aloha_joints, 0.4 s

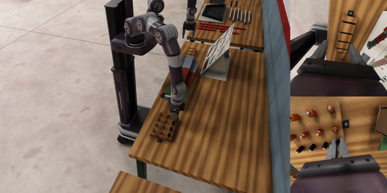R joints 37 63 15 83 0 19 -36, 405 -448 924, 1 -1 -100, 0 100 -1, 12. L joints 33 25 32 118 -2 5 -121, 295 339 1034, -1 0 -100, 100 0 -1, 68. Torso joints 899. Base. Camera 553 -1271 1855, -28 68 -68, 93 36 -2
[0.572, 0.441, 0.551, 2.061, -0.030, 0.091, -2.115, 0.72, 0.645, 1.108, 0.254, 1.441, -0.006, 0.326, -0.634, 0.13, 0.899, 0.000, 0.000, 0.000]

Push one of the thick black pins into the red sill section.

[0.572, 0.441, 0.551, 2.061, -0.030, 0.091, -2.115, 0.72, 0.644, 1.086, 0.254, 1.456, -0.006, 0.336, -0.633, 0.00, 0.899, 0.000, 0.000, 0.000]
